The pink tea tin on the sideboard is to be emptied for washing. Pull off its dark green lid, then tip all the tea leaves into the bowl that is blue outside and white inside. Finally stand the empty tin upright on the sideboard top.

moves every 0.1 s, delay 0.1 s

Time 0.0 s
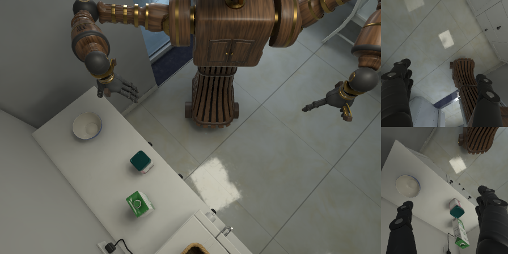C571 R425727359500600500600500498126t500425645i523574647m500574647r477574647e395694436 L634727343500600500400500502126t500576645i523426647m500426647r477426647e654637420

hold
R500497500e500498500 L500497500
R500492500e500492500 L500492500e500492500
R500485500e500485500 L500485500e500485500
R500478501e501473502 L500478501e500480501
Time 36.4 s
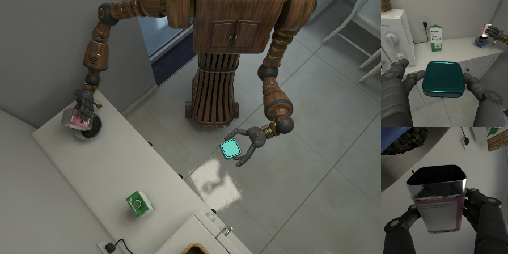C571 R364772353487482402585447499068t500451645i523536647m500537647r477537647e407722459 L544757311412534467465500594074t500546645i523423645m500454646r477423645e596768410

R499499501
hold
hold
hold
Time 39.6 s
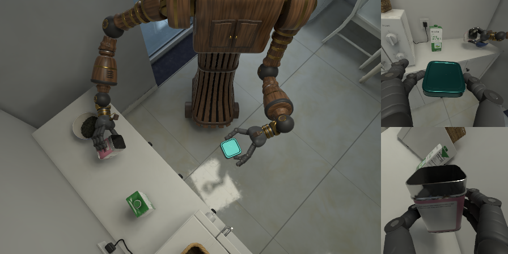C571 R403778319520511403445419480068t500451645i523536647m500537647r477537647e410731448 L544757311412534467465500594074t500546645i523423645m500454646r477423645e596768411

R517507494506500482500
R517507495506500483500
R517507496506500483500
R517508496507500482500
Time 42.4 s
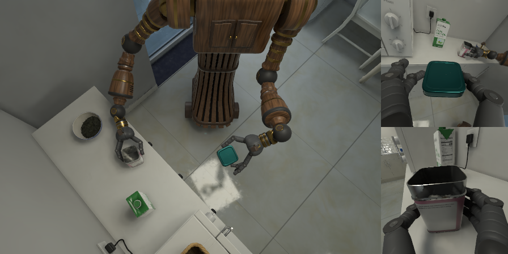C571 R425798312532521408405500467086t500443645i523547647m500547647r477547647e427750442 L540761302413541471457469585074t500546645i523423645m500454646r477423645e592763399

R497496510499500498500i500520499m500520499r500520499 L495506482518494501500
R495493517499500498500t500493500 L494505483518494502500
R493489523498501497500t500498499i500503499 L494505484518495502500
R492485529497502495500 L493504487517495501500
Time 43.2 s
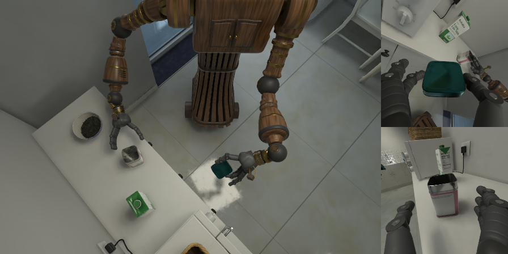C571 R421789328532514406405507469125t500428645i523571646m500571647r477571647e416737455 L535766289415550482449431551074t500546645i523423645m500454646r477423645e590754383

R515466511495498495500 L491502490518494501500
R520464508495499494500 L489500492517494501500
R527465501497500493500 L488500494517494501500
R534469495499501493500 L487501494518494501500
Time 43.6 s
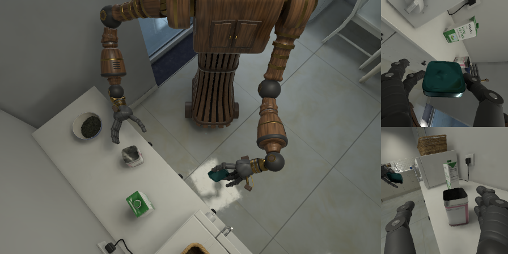C571 R428775332535506406407513466125t500428645i523571646m500571647r477571647e407723458 L531767284416552488447419526074t500546645i523423645m500454646r477423645e588748375

R540475489502502493500 L485501494518495501500
R543481484505502493500 L485500495518495500500
R544485482507502492500 L486499496518494500500
R544489481508502492500 L486499497517494500500
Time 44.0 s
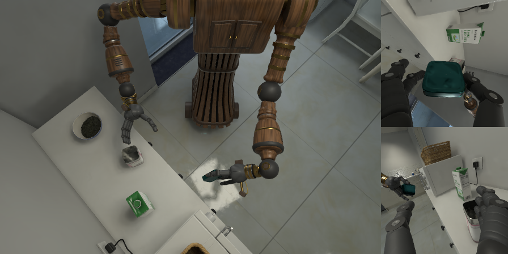C571 R445764327533505406408523469125t500428645i523571646m500571647r477571647e408724458 L524768281416554496446416498074t500546645i523423645m500454646r477423645e585740369

R544493480508501493500 L486499497517494501500
R543496479509501493500 L486499497517494500500
R543500478508499492500 L487500497516494500500
R544502477507497492500 L489500498513495500500
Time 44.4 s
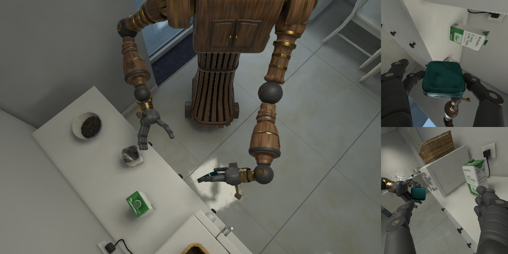C571 R464761318531513406411537475125t500428645i523571646m500571647r477571647e426747456 L518767280415553503448419471074t500546645i523423645m500454646r477423645e583732363

R545502477507496492500 L493499499509496500500
R544503477507496492500 L496498500506498500500
R543504476506495492500
R542505475506495492500
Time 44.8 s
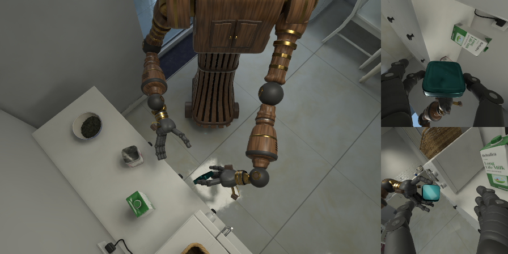C571 R484762308537517409417551476125t500428645i523571646m500571647r477571647e453765445 L515768280415553506450425456074t500546645i523423645m500454646r477423645e582727360

R539505477506496493500
R534504481505496494500
R523502489503497496500
R513500495502498498500 L500498501
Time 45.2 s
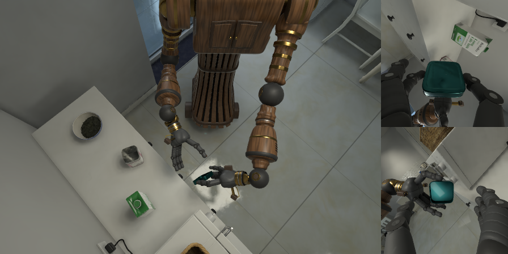C571 R501764298545520413425561476125t500428645i523571646m500571647r477571647e474770433 L514768280415553507450425456074t500546645i523423645m500454646r477423645e582727360

R505500497501499499500
R502500497
hold
hold
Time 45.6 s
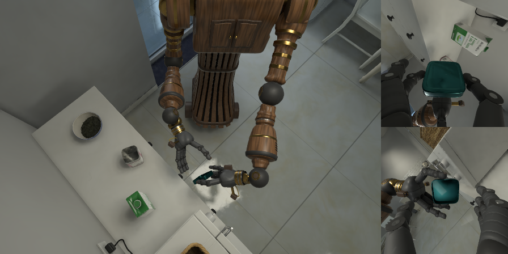C571 R504764296547520414427563475125t500428645i523571646m500571647r477571647e478771430 L514767280415553506450425456074t500546645i523423645m500454646r477423645e582726359

L501499501
L500499501
L499499502
L497499502
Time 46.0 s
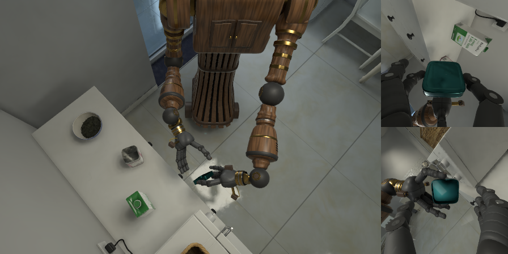C571 R504764296547520414427563475125t500428645i523571646m500571647r477571647e478771430 L515767280415553506450425456074t500546645i523423645m500454646r477423645e582726359

L498499502
hold
hold
L499500501
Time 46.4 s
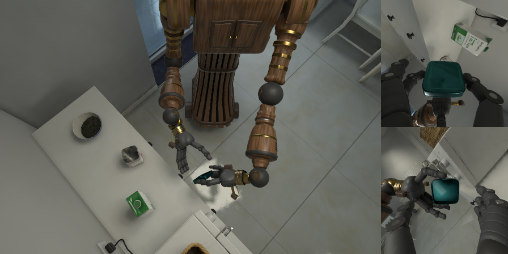C571 R505765296547520414427563475125t500428645i523571646m500571647r477571647e478771430 L515767280415553506450425456074t500546645i523423645m500454646r477423645e582727360

R500501497t500505500i500495500m500495500r500495500
R505502489t500512500i500488500m500488500r500488500 L499500499
R511503481t500512500i500488500m500488500r500488500
R515505475t500510500i500488500m500489500r500488500
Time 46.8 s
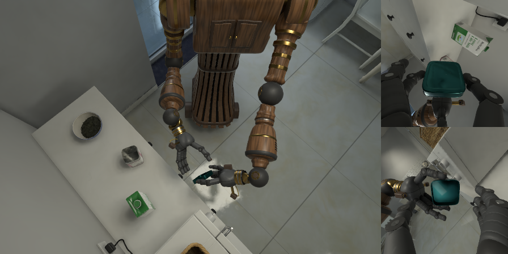C571 R505765294547520414427563475116t500432645i523566647m500566647r477566647e479770428 L514767280415553507450425456074t500546645i523423645m500454646r477423645e582727360

R515506474t500506500i500488500m500489500r500488500
R511504481t500505500i500488500m500488500r500488500
R506502490t500505500i500488500m500489500r500488500
R502500497t500507500i500488500m500489500r500488500
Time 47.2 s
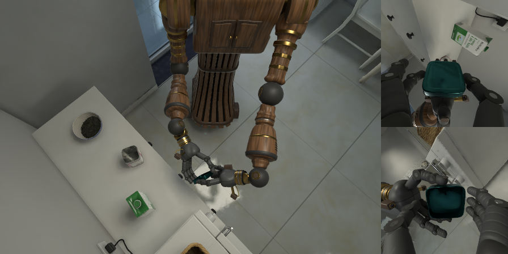C571 R511767283547520414427563475092t500442645i523551647m500552647r477551647e485769418 L515767280415553506450425456074t500546645i523423645m500454646r477423645e582727360

R500498502t500508500i500501500m500502500r500502500
R501497502t500510500i500502500 L499499502
Rt500510500
R502500499t500510500 L500501499
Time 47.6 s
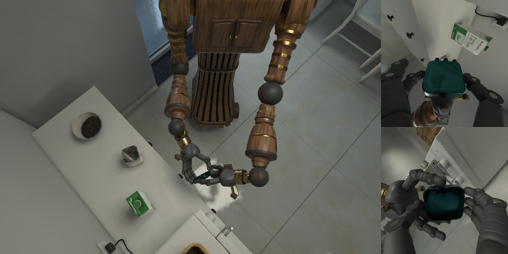C571 R511767283546520414427563475083t500449645i523548647m500549647r477549647e486769418 L514767281415553506450425456074t500546645i523423645m500454646r477423645e581728360

Rt500498500i500499500m500499500r500499500
Rt500514499i500489500m500489500r500489500
R500499501t500530494i500479499m500480499r500479499 L500499501
Rt500542488i500474497m500475498r500475498
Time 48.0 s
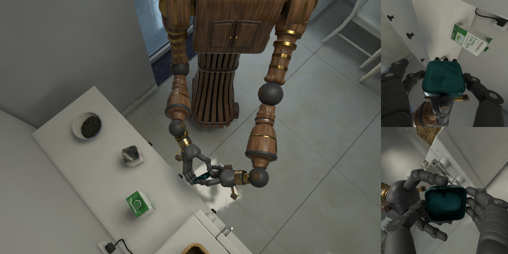C571 R511767283547520414427563475079t500454646i523549646m500550647r477550647e486769418 L514767280415553506450425456074t500546645i523423645m500454646r477423645e582727360

hold
Rt500543486i500473496m500474497r500474497
hold
R499498502 L499499502
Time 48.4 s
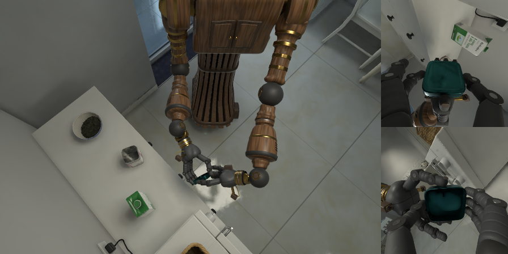C571 R512768282547521414427563475075t500456645i523547647m500549647r477548647e486769417 L515767280415553506450425456074t500546645i523423645m500454646r477423645e582727360

Rt500542487 L499499502500500500500
L498500500
hold
hold
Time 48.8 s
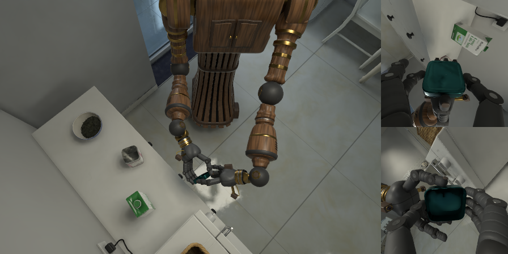C571 R511767283547520414427563475075t500456645i523547646m500548647r477548647e486769418 L514767280415553506450425456074t500546645i523423645m500454646r477423645e582727360

hold
R500499501
R500500500
R501500500
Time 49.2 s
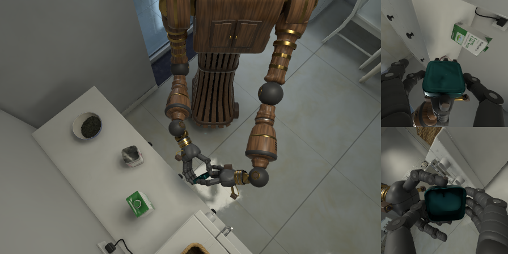C571 R511767283547520414427563475075t500456645i523547646m500548647r477548647e486769417 L514767280415553506451425456074t500546645i523423645m500454646r477423645e581727360

hold
Lt500458488m500561475
R500499500 Lt500479497m500533494
Lt500501500m500500501
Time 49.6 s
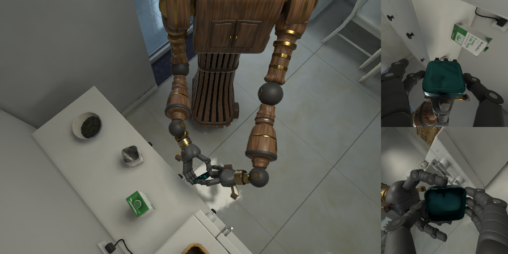C571 R511767283547520414427563475075t500456645i523547646m500548647r477547647e486769417 L514767280415553506451425456074t500546645i523423645m500454646r477423645e582728360

Lt500502500m500499500
R500500500 Lt500502500m500497500
Lt500503501m500497500
Lt500510501i500492496m500489500r500492496
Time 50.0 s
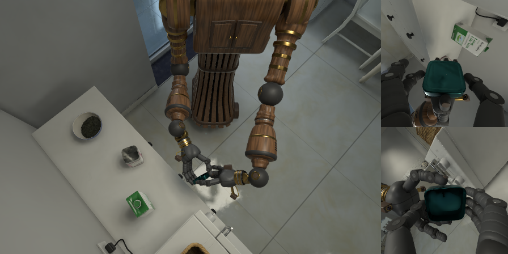C571 R511768282546521414427563475075t500456645i523547646m500548647r477547647e486769417 L514767280415553506450426455080t500549645i523423645m500451647r477423645e581728360

R500499501 L500499501t500520500i500484491m500483500r500484491
R501500499 L501500499t500516500
Lt500510499i500487492r500487492
R501500500 Li500491494r500491494
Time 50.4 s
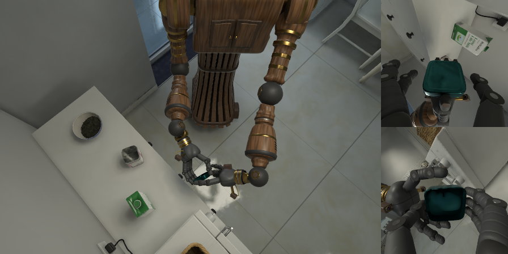C571 R511767283547520414427563475075t500456645i523547646m500548647r477547647e486769417 L514767280415553506450425455112t500565646i523409638m500436647r477409638e581728360

Li500492494r500492494
L500499501i500493495r500493495
Li500495496r500495496
R499500500
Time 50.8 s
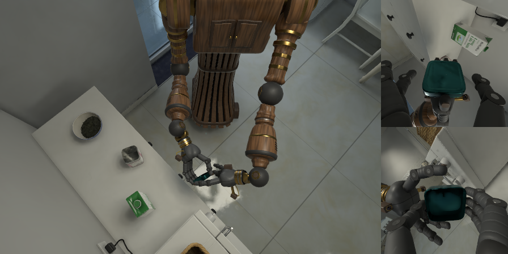C571 R511767283547520414427563475075t500456645i523547646m500548647r477547647e486769417 L514767280415553506451425456115t500567645i523399631m500435647r477399631e582728360

hold
hold
R499499503
R498498506501500500500
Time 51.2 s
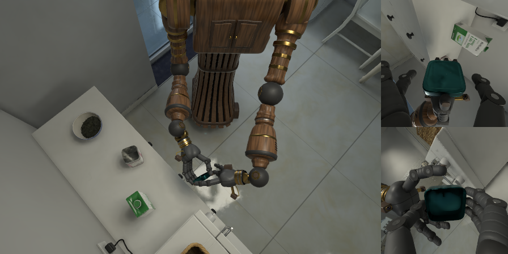C571 R511767283547520414427563475075t500456645i523547646m500548647r477547647e486769417 L514767280415553506450425455114t500566645i523398629m500435647r477398629e582728360

R489497513504499501500
R477494521508499503500
R465494521511499505500
R456496514514500506500
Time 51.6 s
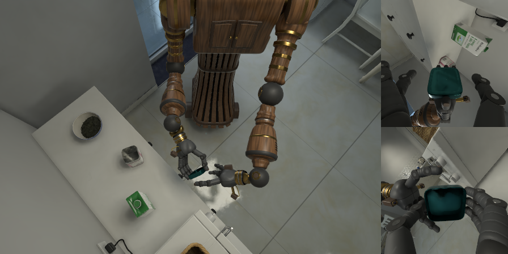C571 R505766289547529417425563480075t500456645i523547646m500548647r477547647e480770421 L515767280415553506451425455114t500566645i523398629m500435647r477398629e582728360

R451497504515501507500
R448499497515503507500
R449499493514503506500
R450498493513503506500
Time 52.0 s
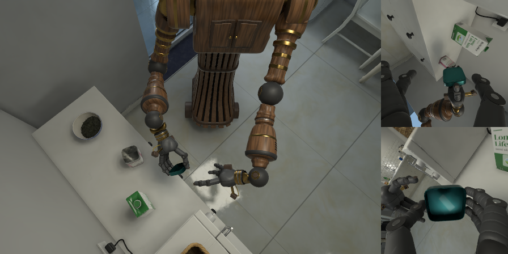C571 R483766291541551424419558496075t500456645i523547646m500548647r477547647e458765417 L514767280415553506450425455114t500566645i523398629m500435647r477398629e582727360

R450497494513504506500
R450496494513504506500
R451497494513504506500
R451497494513504506500 L501500500
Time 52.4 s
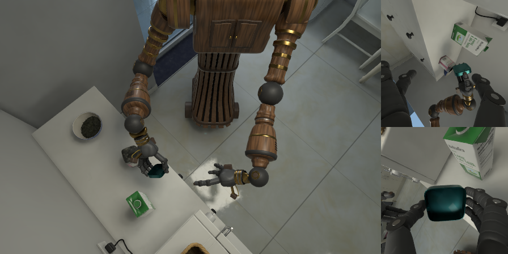C571 R460765288532568434415551511075t500456645i523547646m500548647r477547647e442755408 L514767280415553506450425456114t500566645i523398629m500435647r477398629e581727360

R451498496513504506500
R450498499513504505500
R450500501513504505500
R450501502512504505500
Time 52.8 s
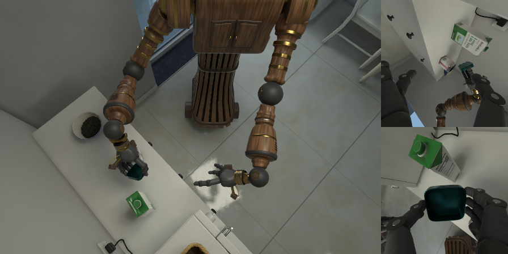C571 R438765288523582448412541525075t500456645i523547646m500548647r477547647e434746400 L514767280415553506450425456114t500566645i523398629m500435647r477398629e582728360

R451504503511505504500
R451507505511505504500 L500500500
R453512508511504504500
R455517512512504504500
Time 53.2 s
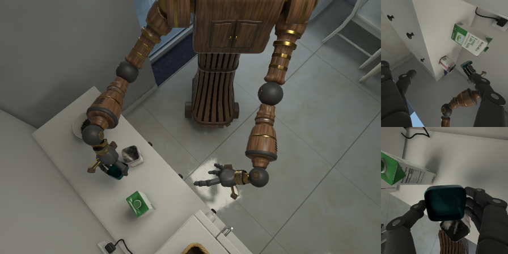C571 R416768290515591462412530537075t500456645i523547646m500548647r477547647e429737393 L514767280415553506450425455114t500566645i523398629m500435647r477398629e582728360

R461523516512504504500
R468529520512503504500
R474535522513503504500
R480538523513502504500
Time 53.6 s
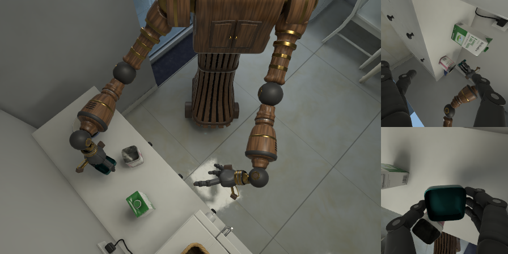C571 R400780298509597479413518546075t500456645i523547646m500548647r477547647e428732389 L514767280415553506450425455114t500566645i523398629m500435647r477398629e581728360

R486542521512502504500 L500499501
R491546517511502505500 L501500499
R495540511508502505500 L501500499
R499529506505501504500
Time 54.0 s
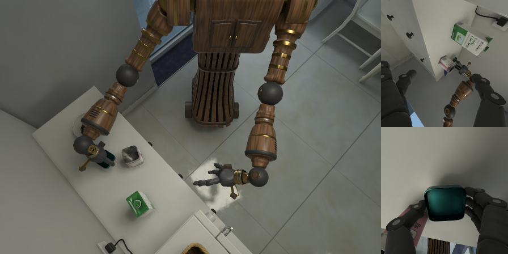C571 R394800307503600497414504551075t500456645i523547646m500548647r477547647e432732384 L514767280415553506451425455114t500566645i523398629m500435647r477398629e581728360

R499517504503501503500
R500509502
R499504501
R499502501
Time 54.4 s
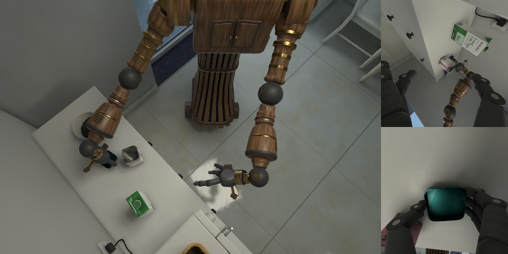C571 R394806308500600500414500552075t500456645i523547646m500548647r477547647e434732382 L514767280415553506451425456114t500566645i523398629m500435647r477398629e581728360

hold
hold
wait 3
R500499501
hold
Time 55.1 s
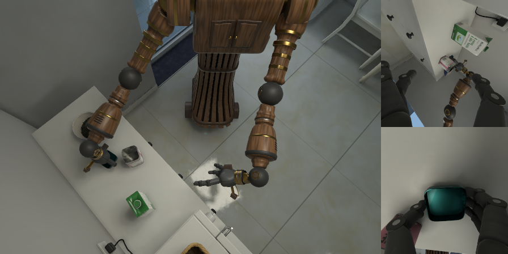C571 R393806308500600500414500552075t500456645i523547646m500548647r477547647e434732382 L514767280415553506450425455114t500566645i523398629m500435647r477398629e581728360

R500499501
hold
L501499501
Rt500531494i500481499m500482499r500481499
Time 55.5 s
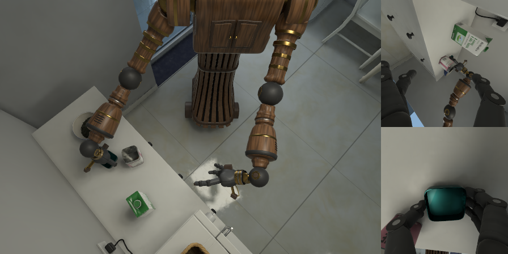C571 R394806308500600500414500552075t500456645i523547646m500548647r477547647e434733383 L514767280415553506451425455114t500566645i523398629m500435647r477398629e582728361

Rt500509499i500494500m500495500r500495500
Rt500499500i500501500m500501500r500501500
Rt500498500i500502500m500502500r500502500
Rt500498500i500504500m500504500r500504500
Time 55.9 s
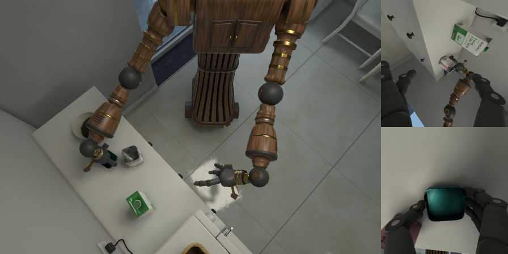C571 R393806308500600500414500552078t500453645i523548647m500550647r477549647e434733383 L515767280415553506450425455114t500566645i523398629m500435647r477398629e582728360

Rt500496500i500504500m500504500r500504500
Rt500484500i500513500m500512500r500513500 L499499500
Rt500482500i500513500m500513500r500514500 L500500500
Rt500486500m500509500r500509500
